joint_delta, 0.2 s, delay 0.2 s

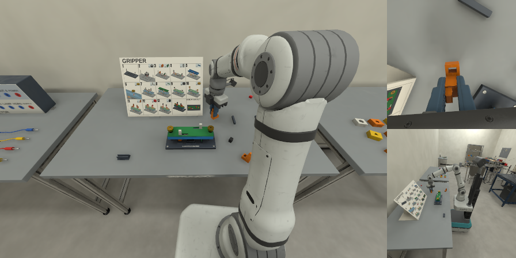R joints -12 17 102 0 61 64, 546 99 70, 1 0 -100, -80 -61 -1, 15. Torso joints 328. Base. Camera 3 157 524, 68 6 -73, 8 -100 0

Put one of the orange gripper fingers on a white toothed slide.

R440398549501559222492 B500500500
